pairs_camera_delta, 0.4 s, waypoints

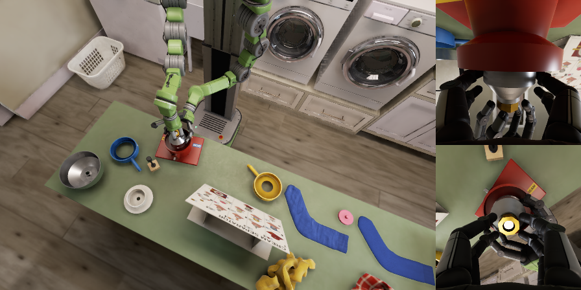R -206 -61 1018, -3 43 90, -46 -81 37, 36, tips 19 -26 147, 18 26 146, -18 26 147, -18 -26 146. L -209 -41 1059, -37 92 -15, 93 35 -14, 78, tips 18 48 146, 18 -46 146, -18 -57 145, -18 57 145. Base. Camera 1080, 3 -43 -90

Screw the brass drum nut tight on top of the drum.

R: position x=-1 y=+0 z=+0 rotation rx=-0.2 ry=-0.2 rz=-0.5 grip=-3 thumb thumb_x=-1 thumb_y=+3 thumb_z=+0 index index_x=+0 index_y=-2 index_z=+0 middle middle_x=+0 middle_y=-3 middle_z=+0 ring ring_x=+0 ring_y=+2 ring_z=+0 | L: position x=+0 y=+0 z=+2 rotation rx=+0.3 ry=-0.3 rz=+0.1 grip=-15 thumb thumb_x=+0 thumb_y=-38 thumb_z=-8 index index_x=+0 index_y=+54 index_z=-19 middle middle_x=+0 middle_y=+0 middle_z=+0 ring ring_x=+0 ring_y=+0 ring_z=+0 | base forward=+0 left=-1 turn_left=+0.0
